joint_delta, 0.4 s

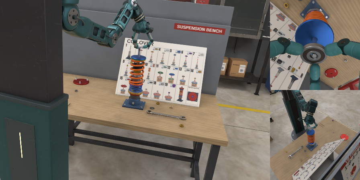R joints 8 63 68 -35 -105 -138, 643 -144 362, 0 0 -100, -38 92 0, 38, tips 0 -29 136, 22 13 136, -23 13 137. Torso joints 655. Base. Camera -767 -550 692, 89 26 -37, 31 -95 9

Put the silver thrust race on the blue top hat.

R500453504506536525485t500506497i495494497m506493496 B500500500
